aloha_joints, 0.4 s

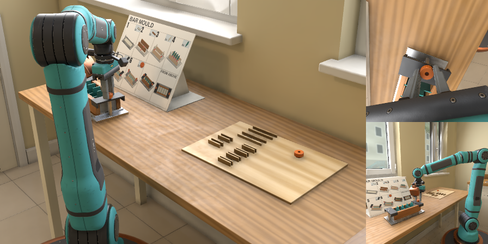R joints -61 -12 120 0 71 -69, 282 403 875, 0 0 -100, -76 -65 0, 27. Camera -245 -1209 1561, 41 80 -43, 88 -47 -3
[-1.071, -0.205, 2.100, -0.005, 1.245, -1.205, 0.24]

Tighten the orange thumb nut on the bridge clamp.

[-1.070, -0.202, 2.099, -0.002, 1.248, -0.214, 0.00]
